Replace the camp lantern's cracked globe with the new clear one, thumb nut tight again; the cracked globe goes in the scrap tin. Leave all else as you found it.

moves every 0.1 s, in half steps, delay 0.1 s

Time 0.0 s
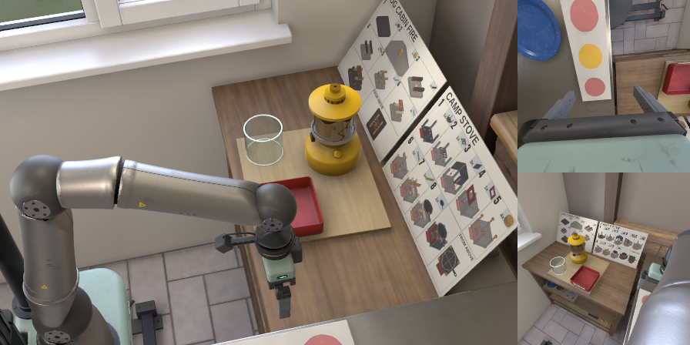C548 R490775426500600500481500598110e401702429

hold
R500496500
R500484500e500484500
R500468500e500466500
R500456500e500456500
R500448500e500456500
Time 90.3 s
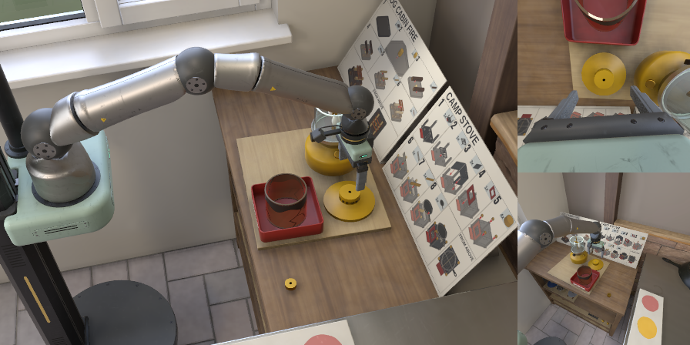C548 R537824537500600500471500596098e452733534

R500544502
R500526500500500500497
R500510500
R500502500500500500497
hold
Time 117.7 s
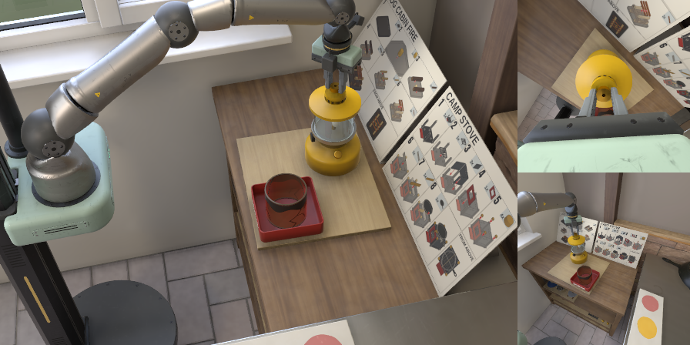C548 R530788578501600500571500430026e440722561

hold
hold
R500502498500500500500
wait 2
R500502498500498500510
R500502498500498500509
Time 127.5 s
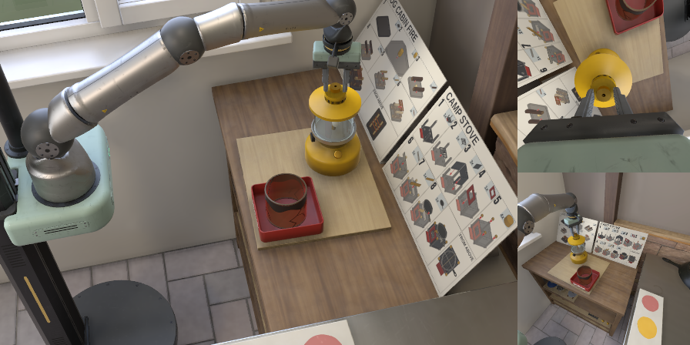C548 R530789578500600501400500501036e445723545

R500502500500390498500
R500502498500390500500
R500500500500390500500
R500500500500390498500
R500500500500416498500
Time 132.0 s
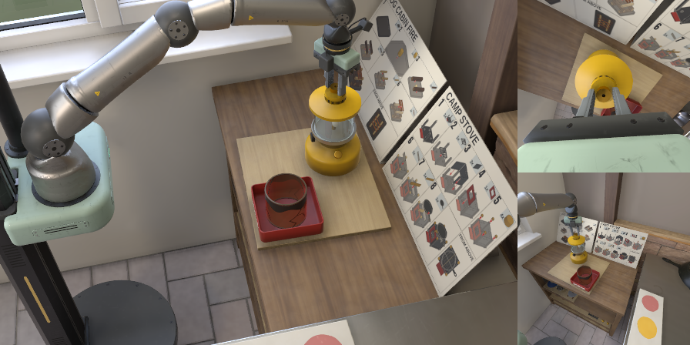C548 R530789578500600500564500423037e441723561

hold
R500502502500492500500
R500500502500454500500
R500500500500412500500
R500500500500394500500
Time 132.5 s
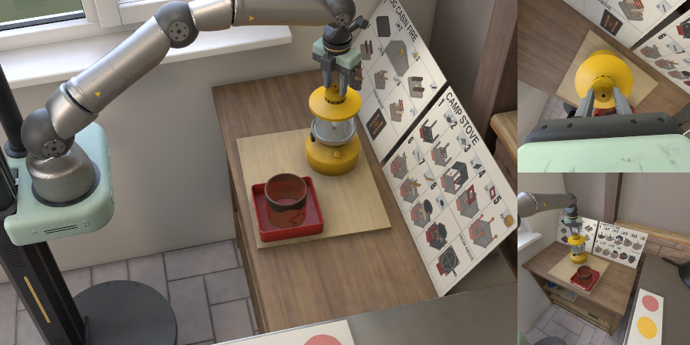C548 R530789578500600500586500450036e441722560

R500500500498392500500
R500500500500390500500
R500500500500390500500
R500500500500390498500
R500500500500392498500
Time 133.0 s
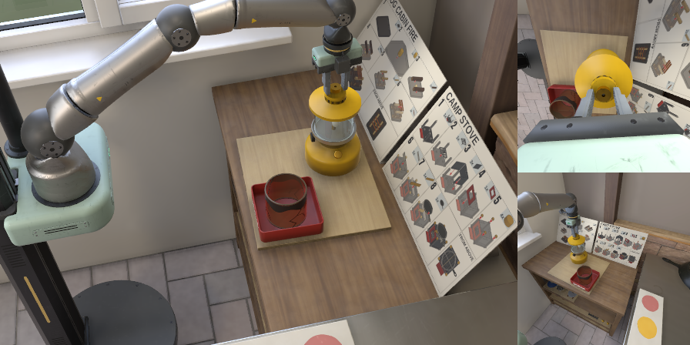C548 R530789578500600500592499540036e442722557

R500500500500392500500
R500500500500390500500
R500500500500390500500
R500498500500392498500
R500500500500392498500
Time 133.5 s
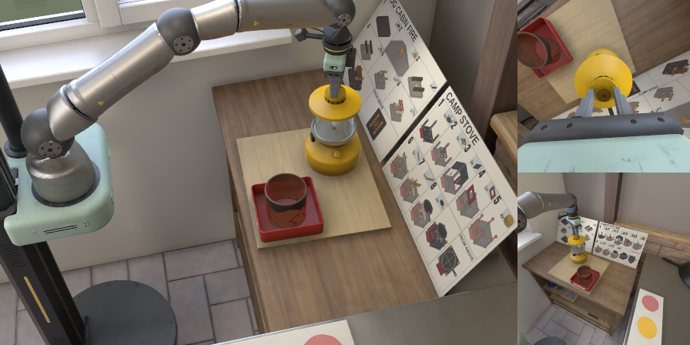C548 R530789578501600501512499599036e443721552

R500500500498390500500
R500500500498390500500
R500502500500390500500
R498500498500392500500
R500500500500390498500
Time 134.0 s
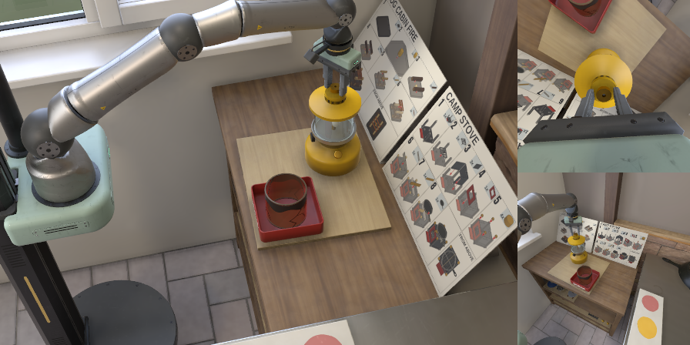C548 R530789578500600501420499561036e444722548

R500500502500390498500
R500500500500392500500
R500500500500392500500
R500502500500390500500
R500500500500390498500
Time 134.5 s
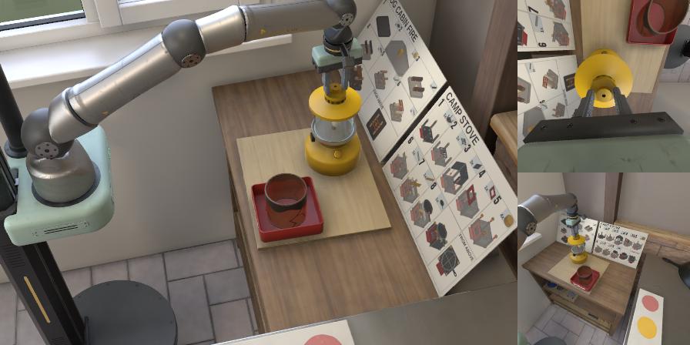C548 R530789578499600501407500462036e446723544

R500500500500398498500
R500500500500438500500
R500500500500478500500
hold
R500500500500500500465
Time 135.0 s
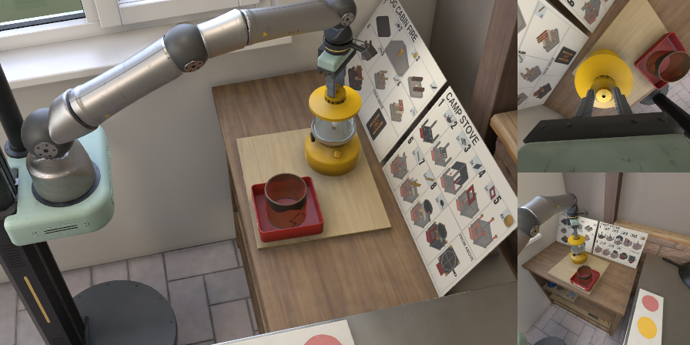C548 R530789578500600501445500416036e447724542

R500500500
hold
hold
R500500500500508500500
R500500500500548500500
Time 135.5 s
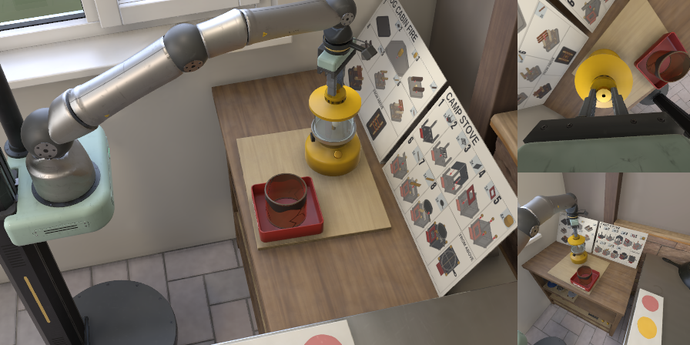C548 R530789578500600501445500417027e447724542

R500500500500588500500
R500500500500606500500
R500500500500610502500
R500502500500610502500
R500502500500610502500
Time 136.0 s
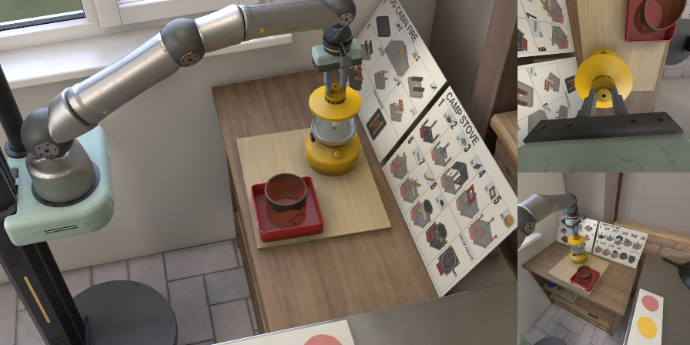C548 R530789578500600501400500498027e445722545

R500502500500610502500
R500502500500610502500
R500502500500610502500
R500502500500610502500
R500502500500610502500
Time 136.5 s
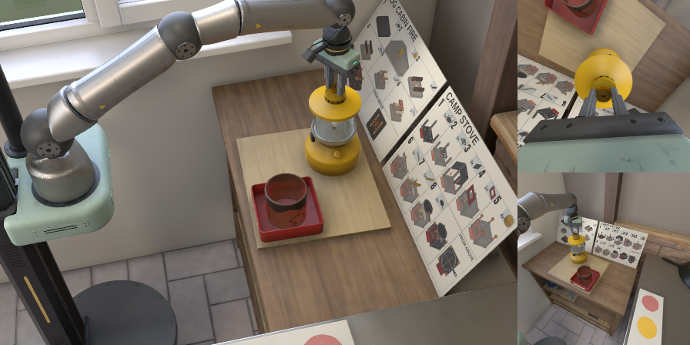C548 R530789578501600501440500580027e444721549

R502502500502610502500
R502502500502610502500
R502502500502610500500
R502502500500610500500
R502502500500604500500
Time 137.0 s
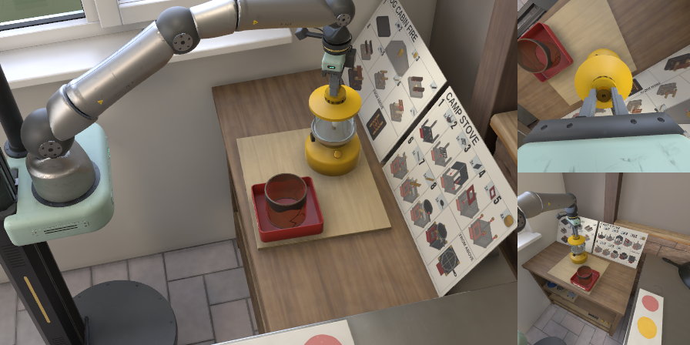C548 R530789578501600500548500587027e442721554

R502500500502576500500
R502500500500548500500
R502500500500534500500
R500500500500532500500
R500500500500532500500
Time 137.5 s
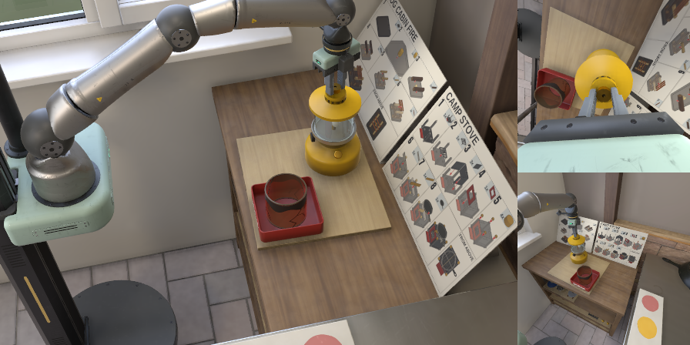C548 R530789578500600500583500556027e442722556

R502500498500530500500
R502500498500524500500
R500500500500516500500
R500500500500512500500
R500500500500512500500
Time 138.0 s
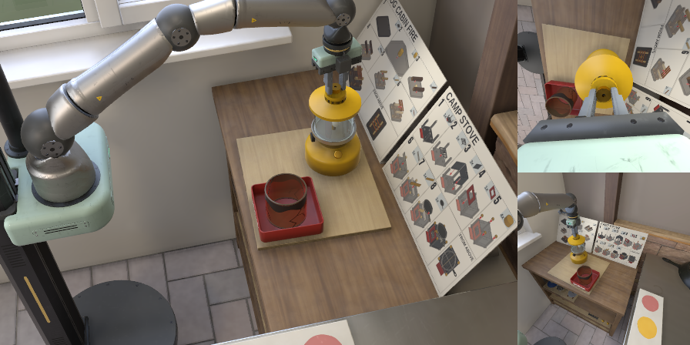C548 R530789578500600500593500537027e442722557

R500500500500512500500
R500500500500512500500
R500500500500510500500
R500500500500510500500
R500500500500512500500
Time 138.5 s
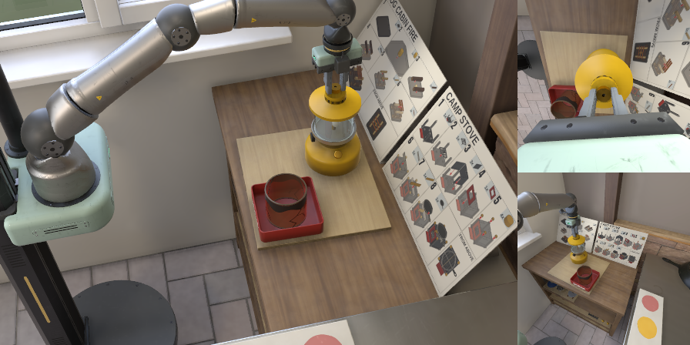C548 R530789578500600500596500528027e442722557

R500500500500512500500
R500500500500512500500
R500500500500514500500
R500500500500522500500
R500500500500528500500
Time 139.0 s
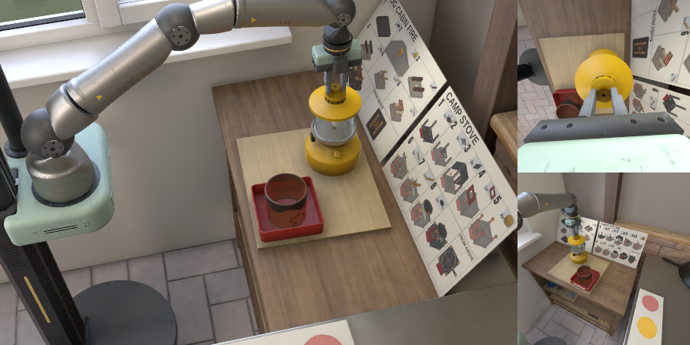C548 R530789578500600500599500516026e442722558

R500500500500494500500
hold
hold
hold
hold
R500500500500516500500
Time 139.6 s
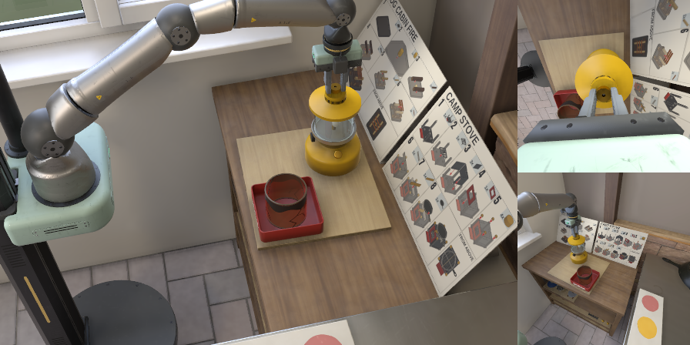C548 R530789578500600500599500515026e442722558

R500500500500532500500
R500500500500540500500
R500500500500540500500
R500500500500526500500
hold
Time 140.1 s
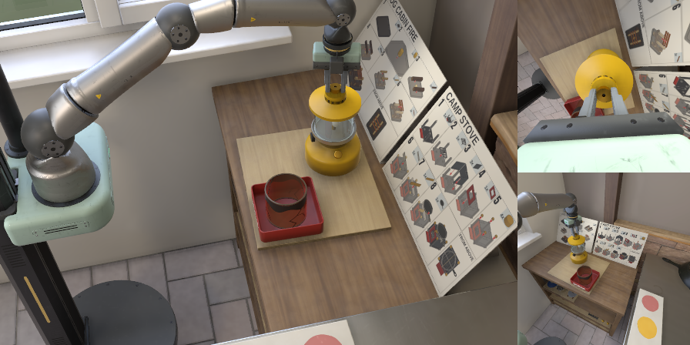C548 R530789578500600500599500488027e441723559

hold
R500500500500504500524
hold
hold
hold
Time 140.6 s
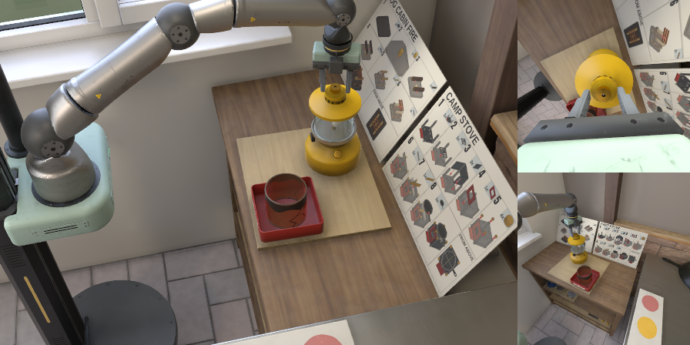C548 R530789578500600500599500486051e441723559

R500498500
R500484500
R498468498500500500540
R485446494500500500540
R469430492500500500540
R444430485500500500520
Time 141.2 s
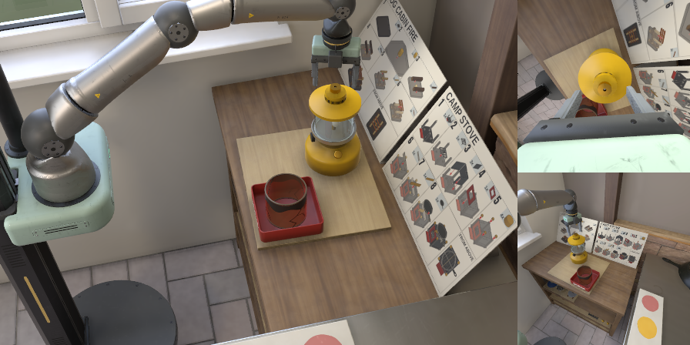C548 R528782577500600500599500485091e440720558

R425446479
R427460479
R441470483
R460480489
R475486493
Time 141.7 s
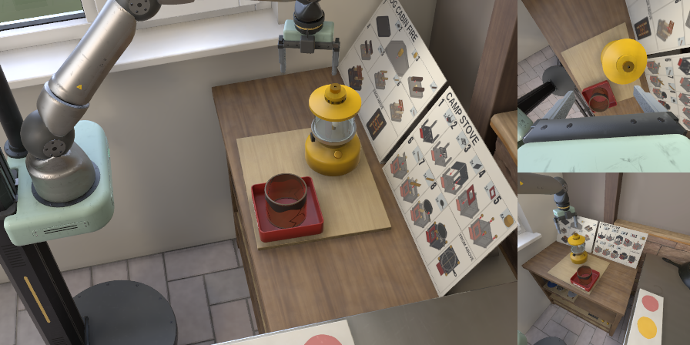C548 R511769572500600500599500485110e423700556

R490494497
hold
hold
hold
hold
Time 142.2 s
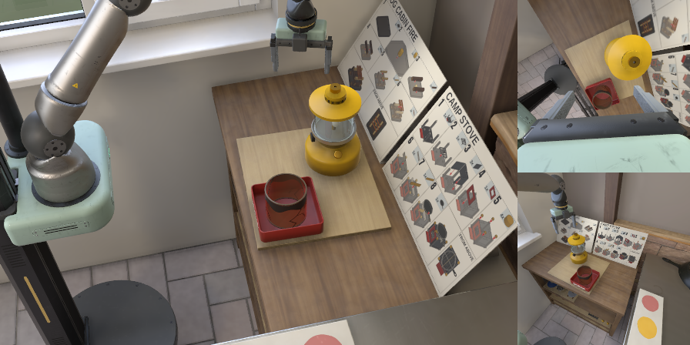C548 R508767571500600500599500485110e420697555

hold
hold
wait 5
R498500500
hold
hold
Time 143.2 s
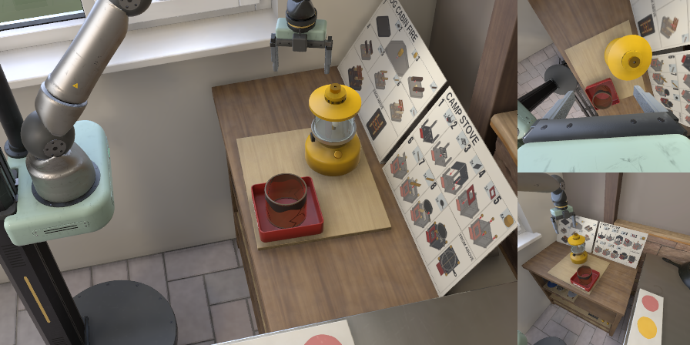C548 R508767572500600500599500485110e420697555

done
